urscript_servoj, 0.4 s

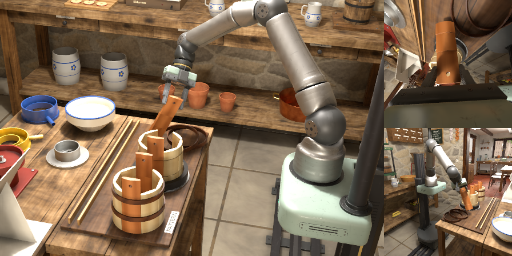R joints 47 43 19 87 25 72 18, 538 -194 211, 8 64 -77, -86 -35 -38, 53. Torso joints 501. Base. Camera 187 1356 1042, 15 -85 -50, -98 -20 4
servoj([0.8281, 0.7435, 0.3268, 1.5103, 0.4281, 1.2623, 0.3134])
rq_move(132)
set_torso([0.501])
set_base([0.000, 0.000, 0.0000])

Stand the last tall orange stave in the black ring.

servoj([0.7622, 0.7008, 0.3124, 1.5507, 0.4843, 1.3023, 0.6362])
rq_move(155)
